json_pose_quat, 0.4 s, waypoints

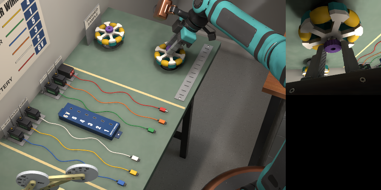R 583 -148 80, 41 33 -85, -63 77 0, 28. Camera -41 738 1164, 41 -47 -78, -78 -63 -2
{"arm": {"position": [0.583, -0.148, 0.080], "rotation": [0.259, -0.324, 0.905, 0.092], "gripper": 0.028}}

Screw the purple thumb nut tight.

{"arm": {"position": [0.583, -0.147, 0.080], "rotation": [0.237, -0.336, 0.907, 0.087], "gripper": 0.038}}
